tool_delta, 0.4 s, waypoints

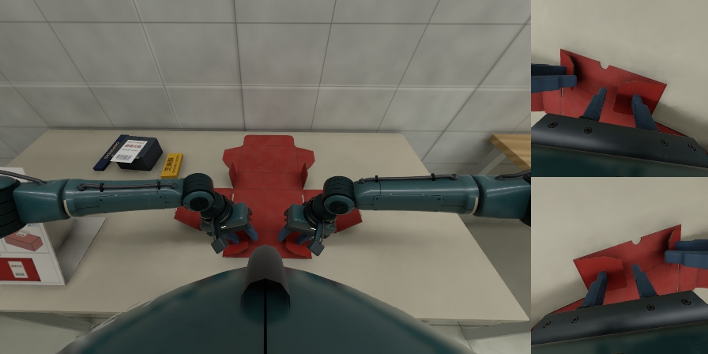R 68 531 256, -38 93 1, -93 -38 3, 45. L -55 528 257, 38 92 -2, -92 38 0, 45. Base. Head 0 48. Camera 569, 0 74 67, 100 0 0

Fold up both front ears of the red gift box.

R501474463522496499501 L501527463478496501500 B500500500
